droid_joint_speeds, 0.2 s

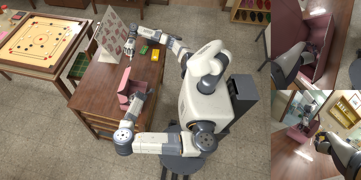R joints 18 64 -2 66 127 -102 -89, 444 -475 954, 9 49 -87, 17 85 50, 0, tips 32 78 94, 29 110 121, 5 40 64, -10 38 58, -22 37 54. L joints 87 3 -112 104 57 -53 60, 382 -137 843, -11 14 -98, -56 81 17, 0, tips 33 -78 95, 28 -108 122, 5 -40 64, -10 -37 59, -22 -38 54. Torso joints 689. Base. Camera 292 452 1965, 9 -53 -84, -100 -6 -7

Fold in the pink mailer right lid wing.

[0.85, -0.40, -0.56, -0.60, -0.41, -0.15, -0.18, 1.00, 0.000, 0.000, 0.000, 0.000, 0.000, 0.000, 0.000, 0.000, 0.000, 0.000, 0.000, 0.000, 0.000, 0.000, 0.000, -0.01, -0.01, -0.01, 0.00, -0.02, 0.00, 0.02, 1.00, 0.000, 0.000, 0.000, 0.000, -0.006, -0.001, 0.000, 0.000, 0.000, 0.000, 0.000, 0.000, 0.000, 0.000, 0.000, 0.006, 0.000, 0.000, 0.00]
